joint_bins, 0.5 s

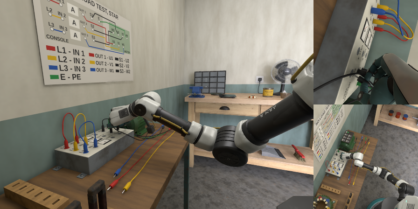R joints 33 34 91 26 -54 -63, 647 -497 93, 55 -64 -54, 74 67 -4, 0, tips 20 35 106, 19 56 107, 7 45 62, -10 44 55, -22 42 51. Torso joints 246. Base. Camera 291 123 306, 25 -95 -17, -97 -25 -2

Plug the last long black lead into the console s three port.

124 128 131 127 129 131 0 128 132 126 129 124 126 128 128 128 128 128 128 128 128 128 128 128 128 128
